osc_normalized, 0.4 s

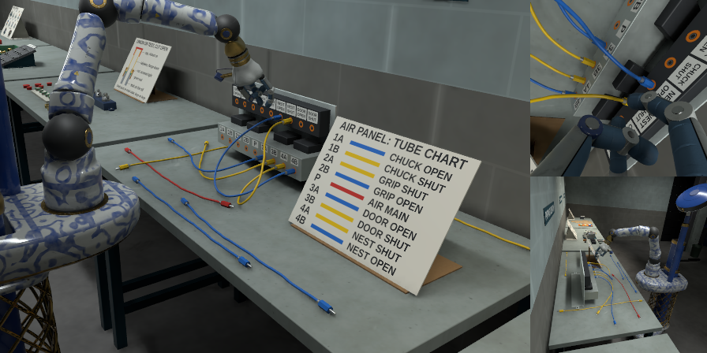R 618 -7 247, 48 1 -88, 87 7 48, 29, tips 0 29 103, 17 10 146, -17 9 146. Base. Camera -276 -1269 609, 55 76 -36, 81 -58 2

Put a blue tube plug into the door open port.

[-0.551, 0.272, 0.131, -0.037, 0.207, 0.251, 0.59, 0.000, 0.000, 0.000, 0.000, 0.000, 0.000, 0.000, 0.000, 0.000, 0.000, 0.000, 0.000]
